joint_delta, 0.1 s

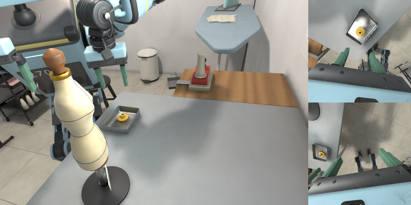R joints 153 10 -91 81 -64 97 -107, 499 5 192, 0 0 -100, 0 -100 0, 110. L joints -4 130 52 115 123 -86 44, 437 267 126, -10 2 -99, -15 -99 0, 60. Torso joints 262. Base. Camera 1003 292 410, -82 14 -56, 23 97 -10

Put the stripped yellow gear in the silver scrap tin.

R501500500499500501500500 L549464521553496492535500 T499 B500500500
